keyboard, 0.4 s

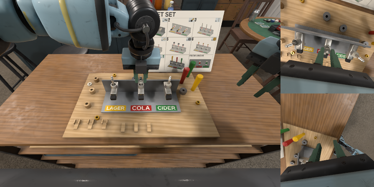R 324 243 221, 0 100 0, 50 0 -86, 40. L 2 297 310, 0 99 11, 100 0 0, 20. Base. Head 0 51. Camera 437, 0 78 63, 100 0 0

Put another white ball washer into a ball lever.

L> f9 w2 k6 x20
